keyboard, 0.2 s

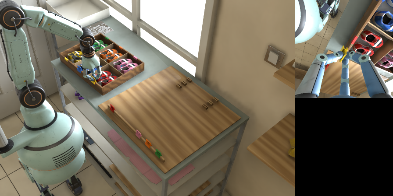R -266 1203 1327, 5 100 -2, 75 -3 66, 1, tips 0 -10 145, 5 4 143, -4 7 146. Base. Camera 2144, 1 71 70, 100 -1 0

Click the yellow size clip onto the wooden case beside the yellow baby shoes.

> a34 w43 l1 z26
